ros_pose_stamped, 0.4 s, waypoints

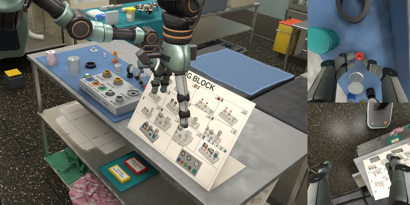R 410 -385 364, 0 0 -100, 0 100 0, 126, tips 0 -75 146, 12 74 147, -12 74 147. L 609 327 27, 0 0 -100, -100 4 0, 16, tips 0 17 146, 12 -17 147, -12 -16 147. Base. Camera 139 -960 736, 32 80 -51, 94 -34 6
right_pose: {position: {x: 0.4097, y: -0.3847, z: 0.3641}, orientation: {x: 0.000, y: -1.000, z: 0.000, w: 0.001}}
right_gripper: {position: 0.1261}
right_thumb: {thumb_x: 0.0000, thumb_y: -0.0749, thumb_z: 0.1456}
right_index: {index_x: 0.0115, index_y: 0.0736, index_z: 0.1467}
right_middle: {middle_x: -0.0115, middle_y: 0.0736, middle_z: 0.1467}
left_pose: {position: {x: 0.6087, y: 0.3274, z: 0.0265}, orientation: {x: -0.692, y: 0.722, z: -0.001, w: 0.002}}
left_gripper: {position: 0.0165}
left_thumb: {thumb_x: 0.0000, thumb_y: 0.0171, thumb_z: 0.1456}
left_index: {index_x: 0.0115, index_y: -0.0165, index_z: 0.1466}
left_middle: {middle_x: -0.0115, middle_y: -0.0164, middle_z: 0.1467}
base: {forward: 0.0000, left: 0.0000, turn_left: 0.000}

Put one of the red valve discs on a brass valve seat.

right_pose: {position: {x: 0.4096, y: -0.3846, z: 0.3642}, orientation: {x: 0.000, y: -1.000, z: 0.000, w: 0.001}}
left_pose: {position: {x: 0.6085, y: 0.3275, z: 0.0265}, orientation: {x: -0.692, y: 0.722, z: -0.001, w: 0.002}}
left_gripper: {position: 0.0017}
left_thumb: {thumb_x: 0.0000, thumb_y: 0.0091, thumb_z: 0.1456}
left_index: {index_x: 0.0115, index_y: -0.0088, index_z: 0.1466}
left_middle: {middle_x: -0.0115, middle_y: -0.0085, middle_z: 0.1468}
